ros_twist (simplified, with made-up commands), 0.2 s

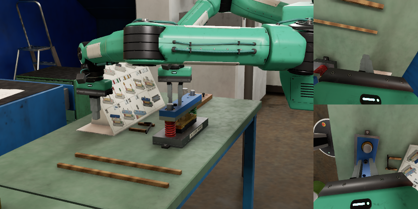R 513 60 139, 0 1 -100, 96 27 1, 21. L 715 250 121, 0 0 -100, 100 0 0, 0. Base. Camera -46 1349 513, 42 -87 -26, -90 -43 -3

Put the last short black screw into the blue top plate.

right_twist: {linear: {x: 0.009, y: -0.075, z: 0.081}, angular: {x: -0.01, y: 0.01, z: 0.48}}
right_gripper: {position: 0.025}
left_twist: {linear: {x: 0.000, y: 0.002, z: 0.000}, angular: {x: 0.00, y: 0.00, z: 0.00}}
left_gripper: {position: 0.000}
cmd_vel: {linear: {x: 0.000, y: 0.000}, angular: {z: 0.00}}
